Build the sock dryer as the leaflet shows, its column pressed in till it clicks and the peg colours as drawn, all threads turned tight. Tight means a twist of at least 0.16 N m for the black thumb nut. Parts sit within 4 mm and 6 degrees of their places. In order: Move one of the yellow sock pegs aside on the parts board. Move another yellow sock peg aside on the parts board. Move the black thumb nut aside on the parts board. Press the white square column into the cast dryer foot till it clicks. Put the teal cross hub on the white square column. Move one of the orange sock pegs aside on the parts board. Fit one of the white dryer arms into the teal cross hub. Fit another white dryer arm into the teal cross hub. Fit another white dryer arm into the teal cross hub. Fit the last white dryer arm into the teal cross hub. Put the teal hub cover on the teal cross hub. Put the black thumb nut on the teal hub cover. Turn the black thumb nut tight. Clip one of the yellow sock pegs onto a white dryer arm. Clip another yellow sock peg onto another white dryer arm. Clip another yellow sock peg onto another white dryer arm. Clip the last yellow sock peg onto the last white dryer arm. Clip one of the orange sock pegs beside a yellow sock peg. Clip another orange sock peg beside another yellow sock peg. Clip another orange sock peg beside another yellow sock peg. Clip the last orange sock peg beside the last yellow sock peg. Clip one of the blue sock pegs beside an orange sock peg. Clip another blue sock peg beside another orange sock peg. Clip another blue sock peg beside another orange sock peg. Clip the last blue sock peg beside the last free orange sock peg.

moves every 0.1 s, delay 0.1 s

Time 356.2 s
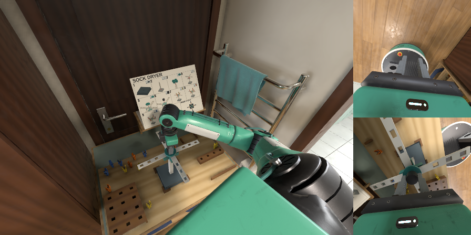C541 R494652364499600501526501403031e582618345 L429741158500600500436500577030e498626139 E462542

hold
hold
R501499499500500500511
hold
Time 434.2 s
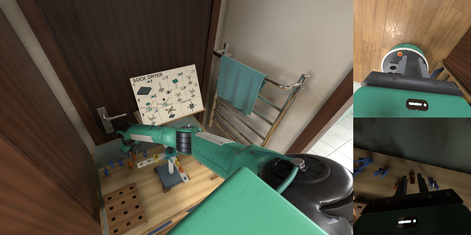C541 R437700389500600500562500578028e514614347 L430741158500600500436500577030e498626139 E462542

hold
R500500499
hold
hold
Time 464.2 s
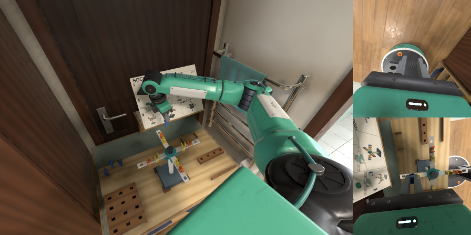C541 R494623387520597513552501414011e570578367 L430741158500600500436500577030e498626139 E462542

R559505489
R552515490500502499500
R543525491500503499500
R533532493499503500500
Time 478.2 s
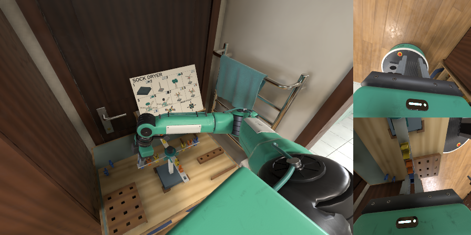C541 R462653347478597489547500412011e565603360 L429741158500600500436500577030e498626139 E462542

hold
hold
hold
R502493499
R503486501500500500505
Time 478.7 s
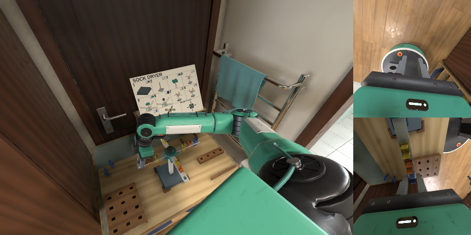C541 R462653347478597488547500412023e565603359 L429741158500600500436500577030e498626139 E462542

R500479504501497500500
R494476507503493501500
R479481512506485501500
R463490517510476501500
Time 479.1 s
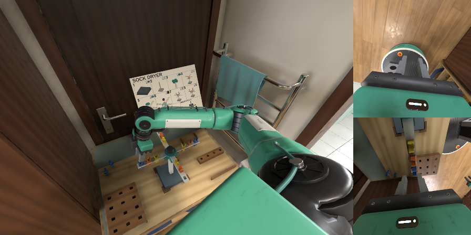C541 R460645350477597490553503415028e564600361 L429741158500600500436500577030e498626139 E462542

R451500520513468501500e450493507
R448510522515463501500e448494504
R452525521516461501500e452498500
R458539518515461500500e456503495
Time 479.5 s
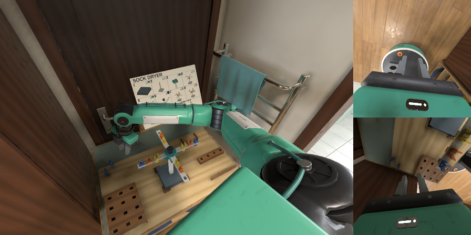C541 R440647359480598497586516452028e546598363 L430741158500600500436500577030e498626139 E462542

R461548517515461499500e457506491
R463551516515462498500
R464553516515461497500
R464553516515461496500
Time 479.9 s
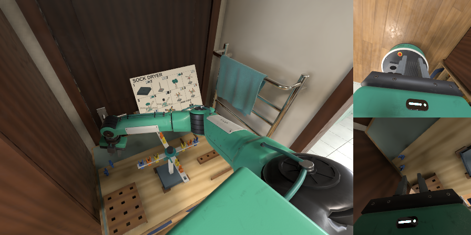C541 R423668367482598506598517511028e526600360 L430741158500600500436500577030e498626139 E462542

R466550515514464495500
R470544513513468495500
R479533510510476496500
R488520506506485498500
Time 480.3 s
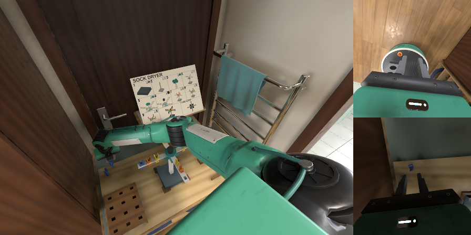C541 R409689373484597516580504559028e506604350 L430741158500600500436500577030e499626139 E462542

R495509503503493499500
hold
hold
hold
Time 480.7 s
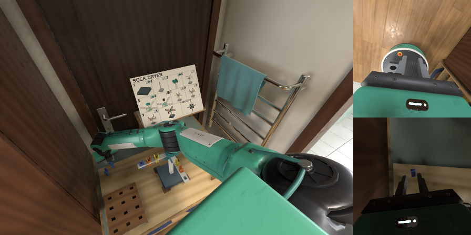C541 R407692375484597518574500567028e500606345 L430741158500600500436500577030e498626139 E462542

hold
hold
hold
R502500500
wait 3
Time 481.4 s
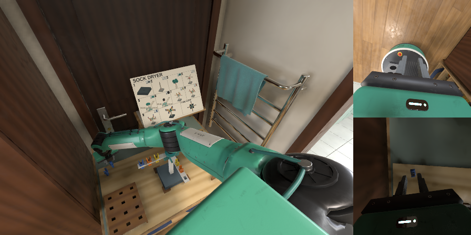C541 R407693375484597518575500567028e500606345 L430741158500600500436500577030e498626139 E462542

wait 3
R501500500
R500502501
R500506502500499501500
R500509503
R500514503501500500500
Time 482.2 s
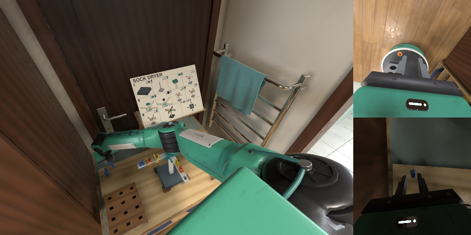C541 R407694375483597518574500567028e499607344 L430741158500600500436500577030e498626139 E462542

R499516503
R499511501
hold
hold
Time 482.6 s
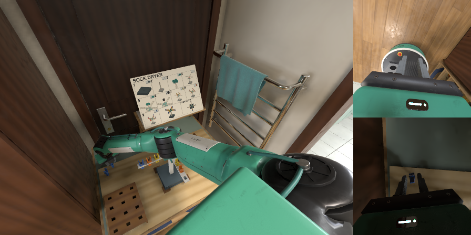C541 R406700377484597518574500567028e496609340 L430741158500600500436500577030e498626139 E462542

R502499500500500500479
hold
hold
hold
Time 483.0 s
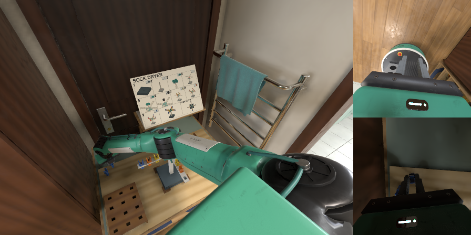C541 R406700377484597518574500567016e495609340 L430741158500600500436500577030e498626139 E462542

hold
hold
R501494500e501495505
R501486500
R504476500
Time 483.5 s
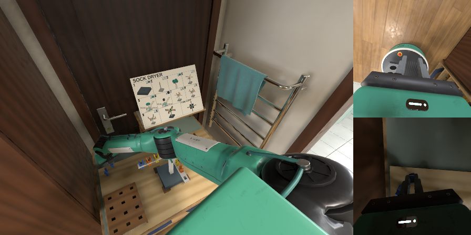C541 R406699377484597518574500567011e496608341 L430741158500600500436500577030e498626139 E462542

R509469498
R520469497499502500500
R532471497499503500500
R544471496500504500500e549487529
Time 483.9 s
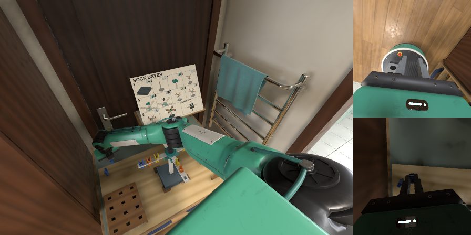C541 R410688376484597518575500566011e505603349 L430741158500600500436500577030e499626139 E462542

R552469494500505500500e555484528
R555468494499505500500e556484524
R555468495499505499500e555484519
R553467501499505499500e552482515
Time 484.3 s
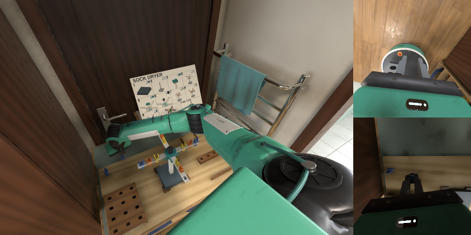C541 R430675374484597520579500561011e527597361 L430741158500600500436500577030e498626138 E462542

R551467509499505499500
R548468519499505500500
R546468526500505500500
R545467532500505500500
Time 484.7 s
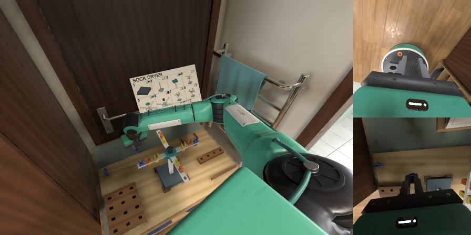C541 R451661378486597520583501555011e549590367 L429741158500600500436500577030e498626139 E462542

R543467533500505499500e538476502
R540470530500505499500
R535473526500504500500
R525481519500503500500
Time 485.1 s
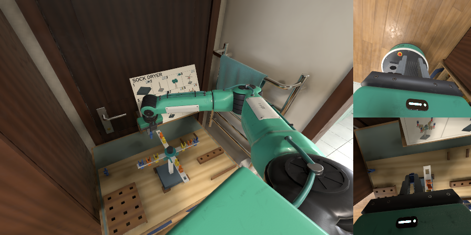C541 R470648391488597521587500549011e566581367 L429741158500600500436500577030e498626138 E462542

R515487512
R507494505
hold
hold
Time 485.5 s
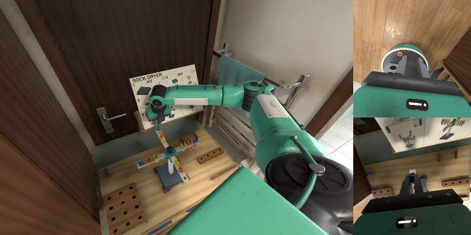C541 R477642398488597521588501547011e573578366 L429741158500600500436500577030e498626138 E462542

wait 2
R500499498500501500500
R499498498
R499498498
hold
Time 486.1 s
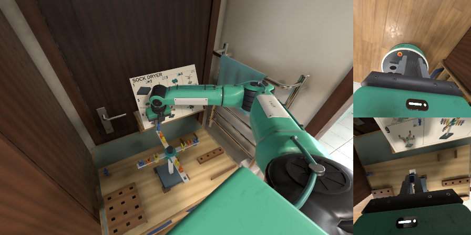C541 R477642397489597521589500546011e573578366 L429741158500600500436500577030e498626138 E462542

R500499498
hold
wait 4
R501503498501499500500
R502508497502499500500
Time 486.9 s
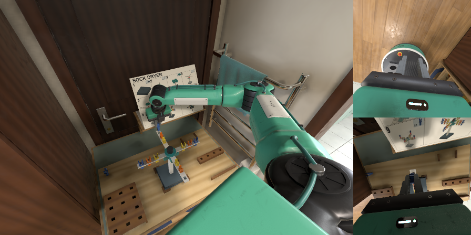C541 R477642397489597521589500546011e573578366 L429741158500600500436500577030e498626138 E462542

R502510498
R501510499501500500500
R500514499
R500517498
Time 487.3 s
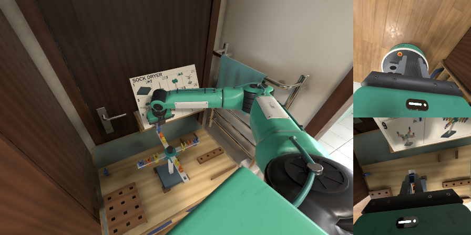C541 R478647397488597523588500547011e573579366 L429741158500600500436500577030e498626139 E462542

R500516499
R500512499
R500506498
hold
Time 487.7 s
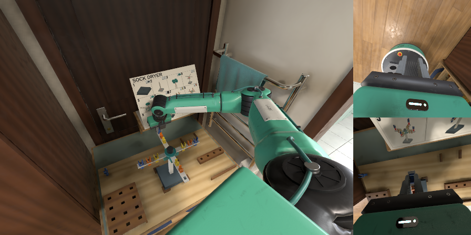C541 R478654397488597523588499547011e572582365 L429741158500600500436500577030e498626138 E462542

hold
hold
R500500499500500500512
hold
hold
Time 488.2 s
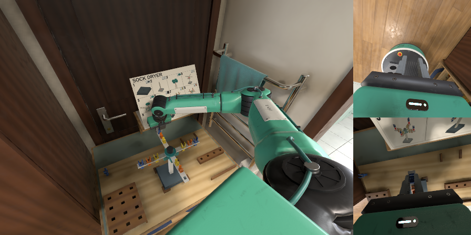C541 R478654397488597523588499547022e572583366 L429741158500600500436500577030e498626139 E462542

R500498499
hold
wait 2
R501493498e501495501
R501488496e503492501
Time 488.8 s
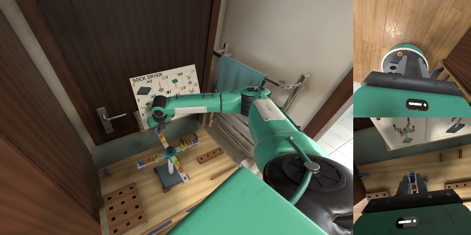C541 R478654397488597523588499547023e572583365 L429741158500600500436500577030e498626138 E462542

R500482493501498499500
R496482490501493498505
R486492488502484496500
R475506485503475493500
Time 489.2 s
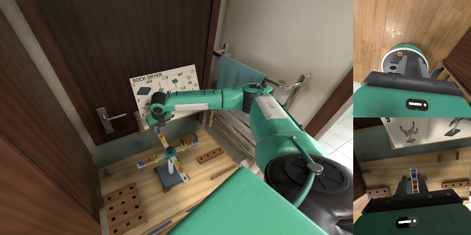C541 R476647394488596524585497553028e573580366 L429741158500600500436500577030e498626139 E462542

R464518482504465490500
R458524480505459488500e454506506
R455528478506456488500e450506504
R455526478506455488500e449506501
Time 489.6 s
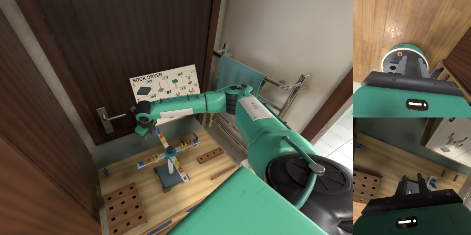C541 R463655388490597523552485584028e558582368 L429741158500600500436500577030e498626139 E462542

R457525478505455488500
R456525478504454487500
R455526478504455487500
R455526479504455488500e445507487
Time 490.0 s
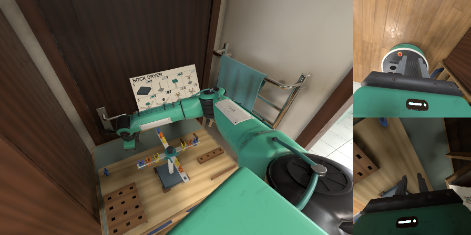C541 R442668378493597524476475594028e536585367 L429741158500600500436500577030e498626139 E462542

R456526479504455488500e445505484
R456526479504455488500
R456526478503455487500
R457526478503455487500
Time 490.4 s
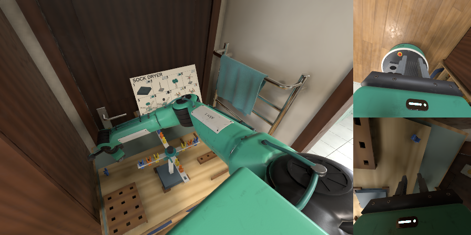C541 R425678371495597525425480563028e512588360 L430741158500600500436500577030e498626139 E462542

R460524480503458488500
R465521482502463490500
R475515487501473493500
R486509492501483496500
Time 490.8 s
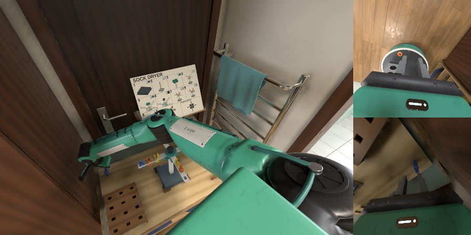C541 R406690362498597525400497501028e492594346 L430741158500600500436500577030e499626139 E462542

R494503497501492498500
hold
hold
hold
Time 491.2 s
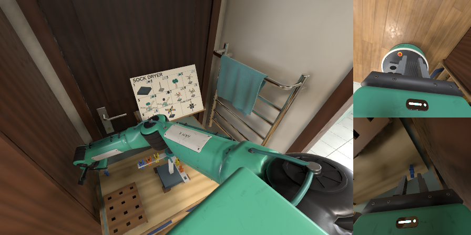C541 R403692360498597526400501490028e487596341 L430741158500600500436500577030e499626139 E462542

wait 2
R502499501
R503500501
hold
R501499500
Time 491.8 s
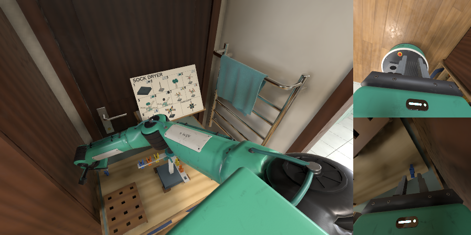C541 R404692361498597526400500491028e487596341 L430741158500600500436500577030e499626139 E462542

hold
hold
hold
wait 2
R502501501
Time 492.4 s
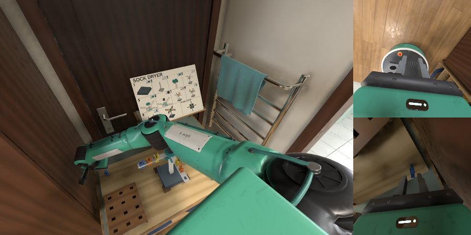C541 R404692361498597526400500491028e487596341 L430741158500600500436500577030e499626139 E462542

R502503502500501501500e498499499
R501507503
R501509504500501500500
R501514504500501500500
